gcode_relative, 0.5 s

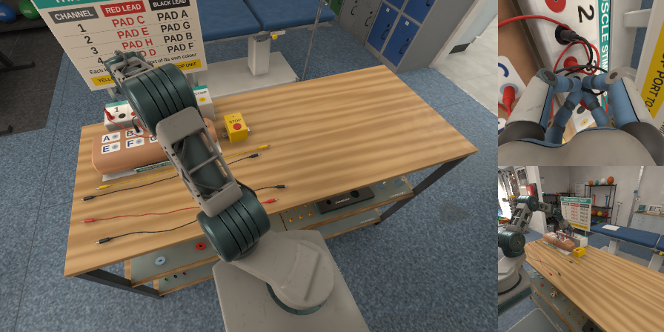R 751 231 952, 52 -10 -85, 46 -81 38, 7, tips 0 -12 152, 16 0 155, 0 15 155, -8 0 150. Base. Head -18 56. Camera 7 141 1526, 53 -17 -83, -31 -95 0

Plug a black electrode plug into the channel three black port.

G91 G1 X0.1 Y-3.5 Z-6.4 A0.2 B0.1 C0.0 S0.0
M100 (index) -1.0 0.0 -0.4
